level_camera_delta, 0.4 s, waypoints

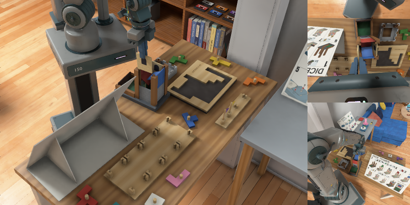R -30 813 1072, 6 100 -4, 55 0 84, 4. Base. Camera 1079, 1 71 71, 100 -1 0

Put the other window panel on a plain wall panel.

R503506500500500500496 B500500500
